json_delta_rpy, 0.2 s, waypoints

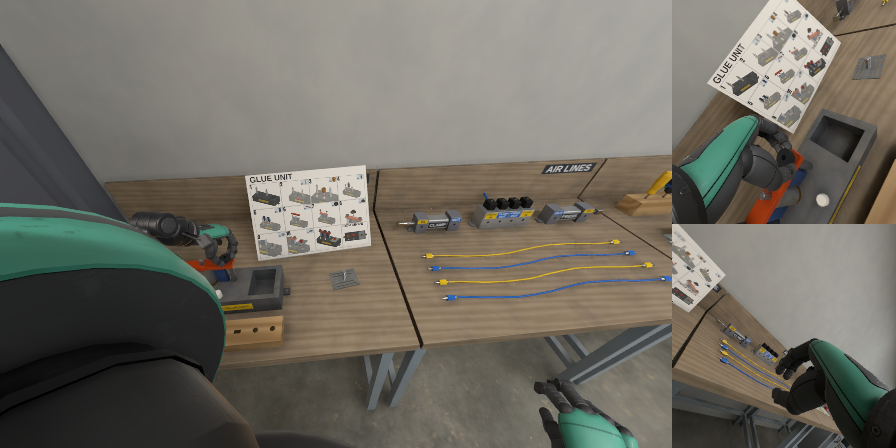R 364 -168 185, 70 11 -71, 65 31 69, 19, tips 15 30 124, 24 64 125, 6 64 125, -10 40 66, -22 39 59. L 276 560 164, -2 1 -100, -98 -21 2, 20, tips 16 -30 124, 23 -64 124, 6 -66 124, -10 -40 59, -21 -40 54. Base. Head 34 40. Camera 72 48 668, 63 44 -64, 56 -83 0

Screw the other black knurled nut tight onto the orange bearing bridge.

{"right": {"position": {"x": 0.9, "y": 0.2, "z": -0.4}, "rotation": {"roll": 0.0, "pitch": 0.1, "yaw": 0.0}, "grip": 0.21, "ring": {"ring_x": -0.1, "ring_y": 0.0, "ring_z": -0.3}, "little": {"little_x": 0.1, "little_y": -0.5, "little_z": 0.0}}, "left": {"position": {"x": 2.1, "y": -0.5, "z": -1.2}, "rotation": {"roll": -0.2, "pitch": -0.4, "yaw": -27.6}, "grip": 0.05, "thumb": {"thumb_x": 1.0, "thumb_y": -19.1, "thumb_z": -6.5}, "index": {"index_x": -1.0, "index_y": 6.7, "index_z": -2.1}, "middle": {"middle_x": 0.0, "middle_y": 8.5, "middle_z": -2.9}, "ring": {"ring_x": 0.0, "ring_y": -0.6, "ring_z": -1.8}, "little": {"little_x": 0.2, "little_y": -0.5, "little_z": -1.0}}, "base": {"forward": 0.1, "left": -0.1, "turn_left": 0.0}, "head": {"pan": -0.1, "tilt": 0.0}}
